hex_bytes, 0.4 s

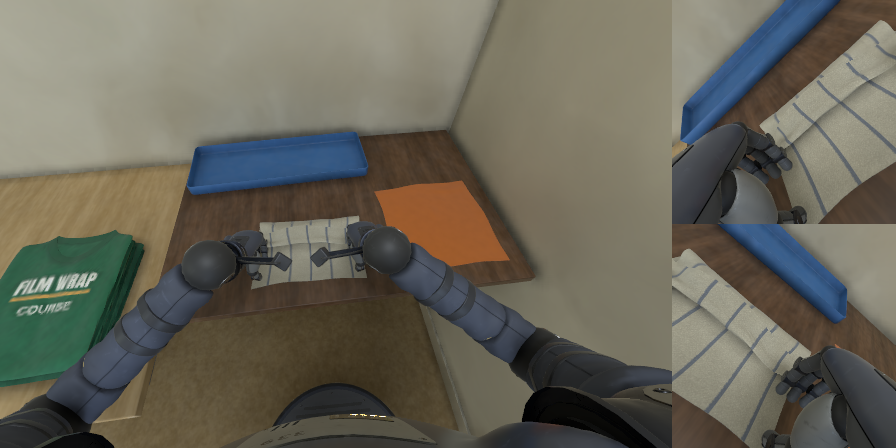R 47 556 320, 0 100 0, -15 0 99, 38, tips 15 21 124, 21 73 125, 4 73 126, -13 74 122, -28 76 109. L -172 556 299, 0 100 0, 1 0 -100, 38, tips 15 -20 124, 21 -73 126, 4 -73 126, -13 -73 122, -27 -76 110. Base. Head -5 53. Camera 605, 0 80 60, 100 0 0

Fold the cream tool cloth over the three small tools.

7FE7F08148008008009AA80080080080080080080080080080080080080080080080280981580B8007FF99A800800800800800800800800800800800800800800800800800800800800
